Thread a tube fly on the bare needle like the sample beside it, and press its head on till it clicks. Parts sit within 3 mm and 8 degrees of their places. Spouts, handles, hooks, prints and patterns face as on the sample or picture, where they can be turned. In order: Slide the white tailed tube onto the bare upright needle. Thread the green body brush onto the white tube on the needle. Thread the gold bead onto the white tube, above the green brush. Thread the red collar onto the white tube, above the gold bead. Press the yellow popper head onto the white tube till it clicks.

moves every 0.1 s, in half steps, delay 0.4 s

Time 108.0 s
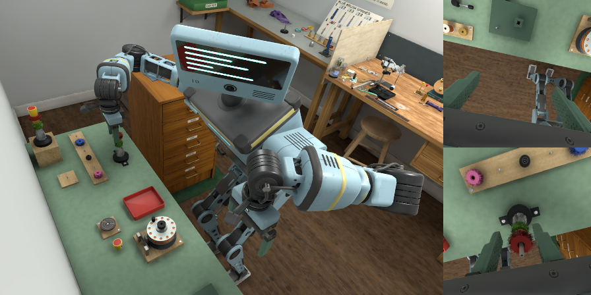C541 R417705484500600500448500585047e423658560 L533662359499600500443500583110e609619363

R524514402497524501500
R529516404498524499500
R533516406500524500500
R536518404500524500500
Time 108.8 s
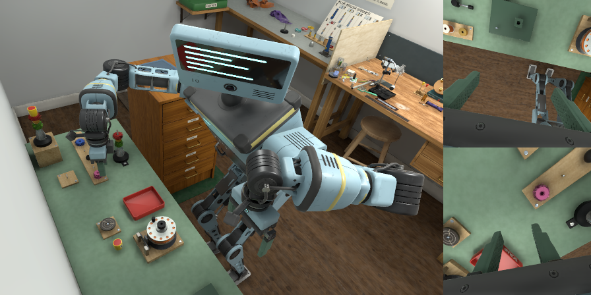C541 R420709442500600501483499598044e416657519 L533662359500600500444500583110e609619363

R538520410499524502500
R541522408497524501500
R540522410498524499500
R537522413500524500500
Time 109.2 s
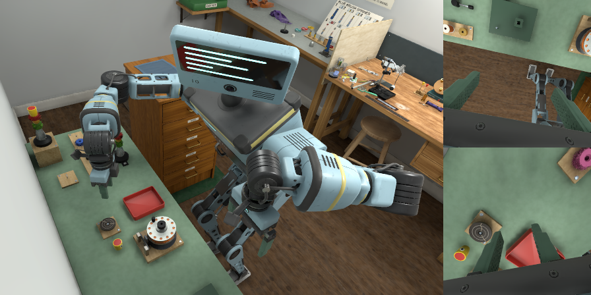C541 R428713421501600500501500600044e421658498 L533662359499600500443500583110e609619363

R534520416500524500500
R528518432497522501500
R520514450497522501500
R507506475
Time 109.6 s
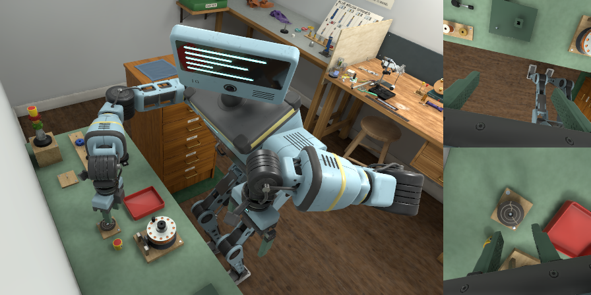C541 R437718401500600500519500598044e431661478 L533662359499600500443500583110e609619363

R503502492500504500500
hold
hold
R498516499500508500500
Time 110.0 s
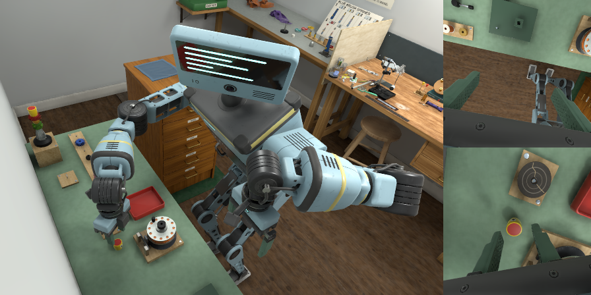C541 R443721386500600500536500593044e444663463 L533662359499600500444500583110e609619363

R498534499500516500500
R500542500500512500500
R500540500
R499530502
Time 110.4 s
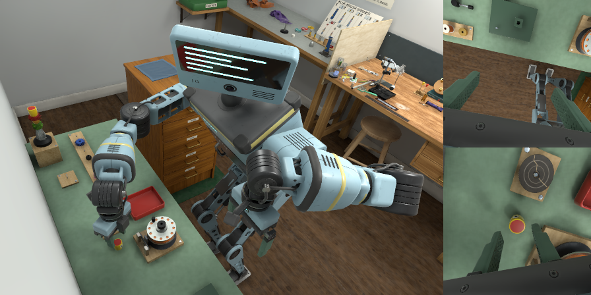C541 R443722385500600500538500592044e445664462 L533662359499600500444500583110e609619363

R500516500
R500506500
R500502500
hold
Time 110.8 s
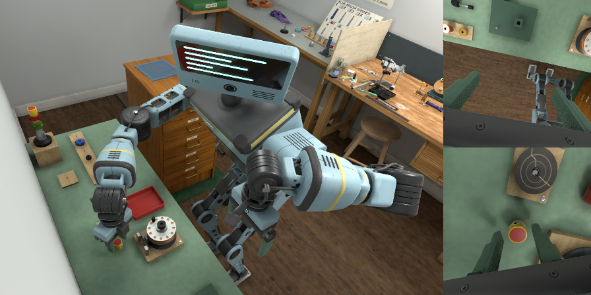C541 R443730385500600500545499589044e446668462 L533662359499600500444500583110e609619363

R500500500500500500460
R500500500500500500460
R500500500500500500462
hold
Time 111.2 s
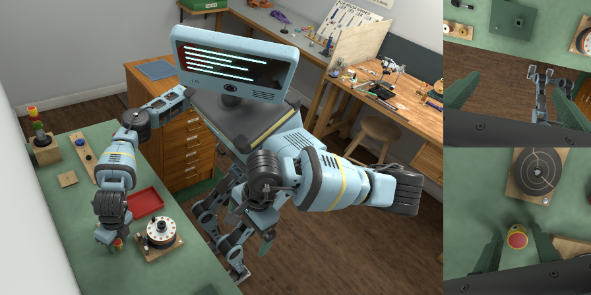C541 R443732385500600500545500589044e446669462 L533662359499600500444500583110e609619363

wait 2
R501482504
R498462512500498500500
R493448532500488500500
R489446555500478500500
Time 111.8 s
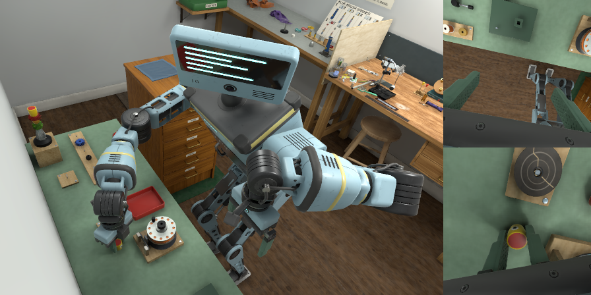C541 R443732385500600500545500589026e446669462 L533662359499600500444500583110e609619363

R482446576500472500500
R479448590501470498500
R479452596501470498500
R478458598503472499500e449470590
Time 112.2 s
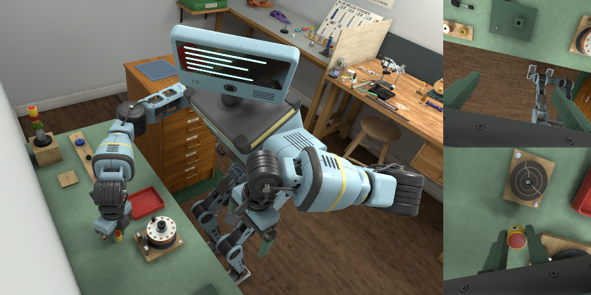C541 R442722392500600500537500593026e438663469 L533662359499600500444499583110e609619363

R477460600502472501500
R477462600502472501500
R475466601501472498500
R475466601501470498500
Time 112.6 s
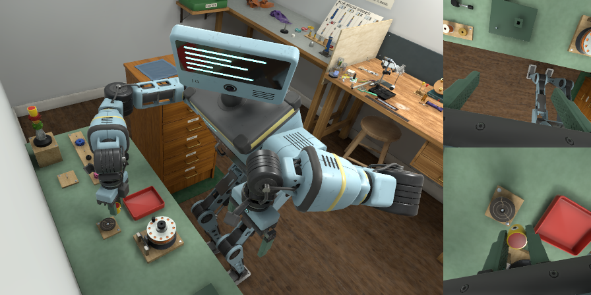C541 R438713410500600499518501598026e427659484 L533662359499600500444499583110e609619363

R474466603503470499500
R475468601502472501500
R473470601502472501500
R472470603503472499500e503490599
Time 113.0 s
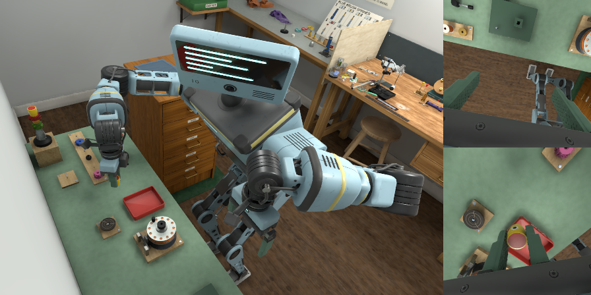C541 R433705432500600499497501600026e419654505 L533662359499600500444499583110e609619363

R472470603501470498500e510492605
R473470601500470500500e516496599
R472472596502472501500
R474476591502472501500
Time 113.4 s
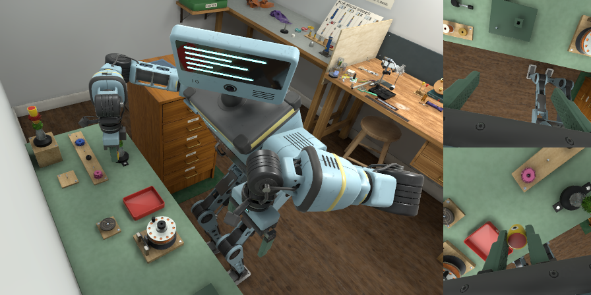C541 R427697454499600500475500597026e416653527 L533662359499600500443499583110e609619363

R478480575501472498500
R484486556501474498500
R492492529502484501500
R497498508
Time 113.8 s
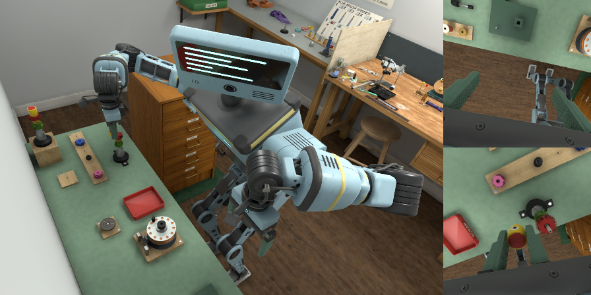C541 R421691475500600500455500589026e419652549 L533662359499600500444499583110e609619363

hold
hold
R506506506
R513514511
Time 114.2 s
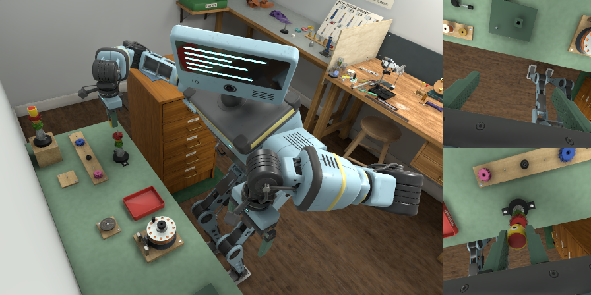C541 R419688486500600500442500581026e423653560 L533662359499600500443500583110e609619363

R512518508
R507520505
R502518501
R500516500
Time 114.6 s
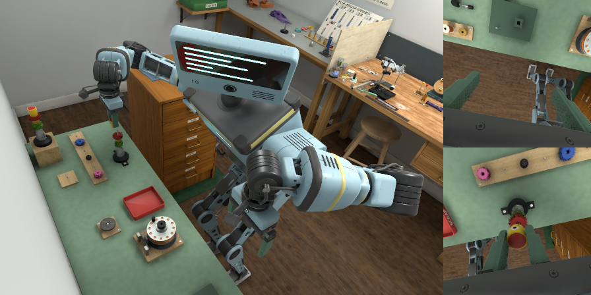C541 R419689486500600500442500581026e423654561 L533662359499600500444500583110e609619363

R500516500
R500516500
R500516500
R499518502
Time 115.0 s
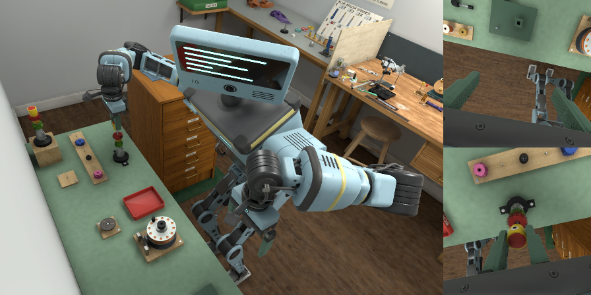C541 R421693487500600500442500581026e424655563 L533662359499600500444500583110e609619363

R499520502
R500522500
R500520500
R500522500e501500504
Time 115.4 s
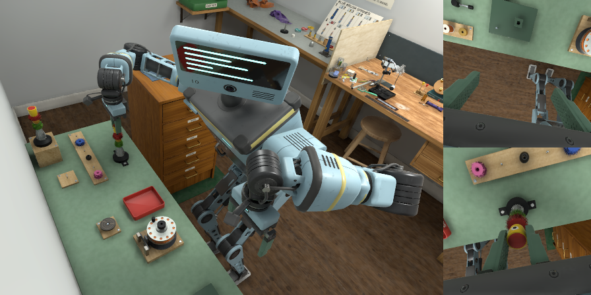C541 R421697487500600500442500581026e424657563 L533662359499600500444500583110e609619363

R500522500
R500522500
hold
hold
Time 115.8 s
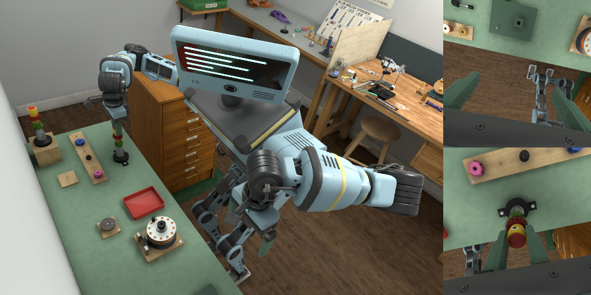C541 R421700487500600500442500581026e424658564 L533662359499600500444500583110e609619363

R500512500
R500502500501500498519
R500500500
hold
hold
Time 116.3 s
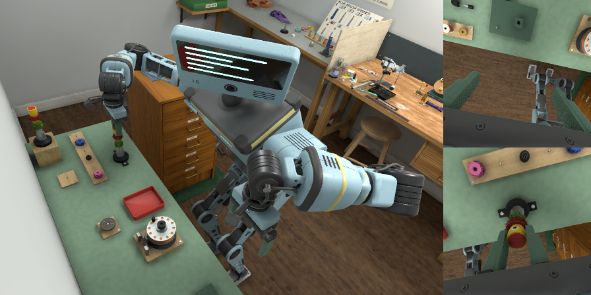C541 R421700487499600500442500581026e424657564 L533662359499600500444499583110e609619363

R500496500
R499478502
R501454503500500500534
R507432505
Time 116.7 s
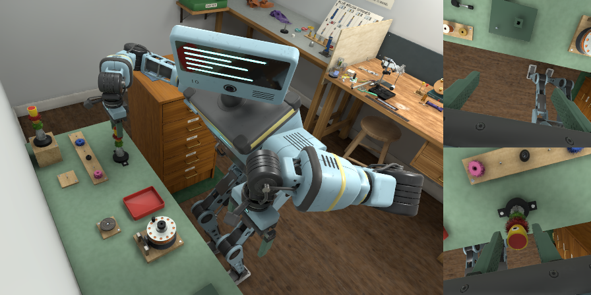C541 R421700487500600500442500581045e424657564 L533662359499600500443500583110e609619363

R514420509
R526426518
R538440526e511472510
R539462528
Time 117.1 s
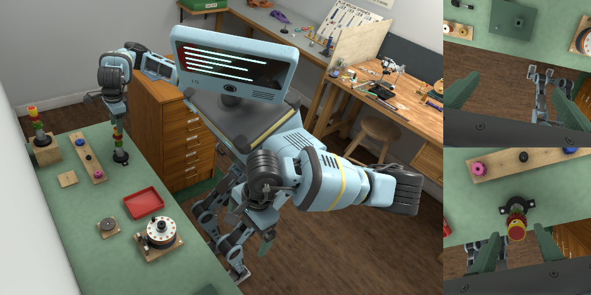C541 R421693488500600500442500581058e424656563 L533662359499600500443500583110e609619363

R534480525
R520494516
hold
hold
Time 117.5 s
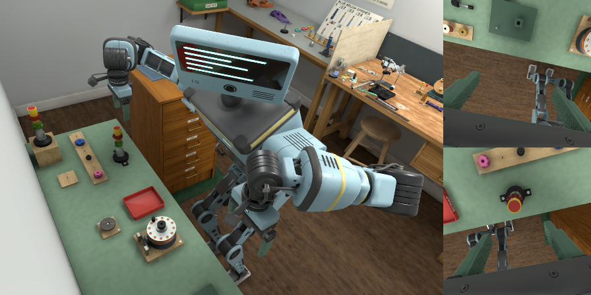C541 R427678492499600500442500581079e426650564 L533662359499600500444500583110e609619363

hold
hold
hold
hold
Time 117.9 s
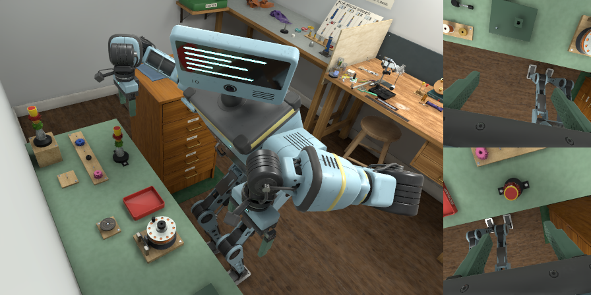C541 R431677495500600500442500581079e427649567 L533662359499600500443500583110e609619363

hold
hold
hold
hold
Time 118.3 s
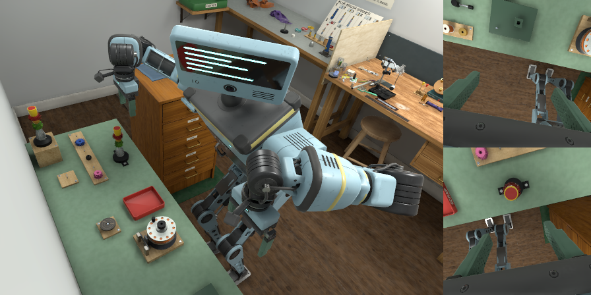C541 R431677495500600500442500581079e427649567 L533662359499600500444500583110e609619363

hold
hold
hold
hold
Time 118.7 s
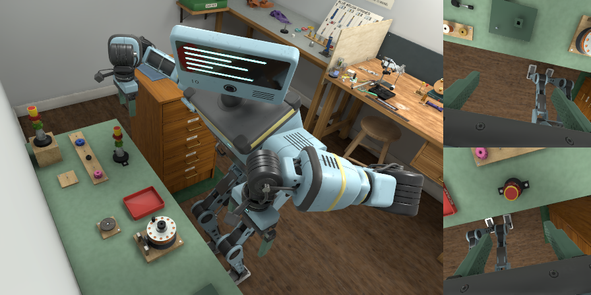C541 R431677495500600500442500581079e427649567 L533662359499600500444500583110e609619363

done
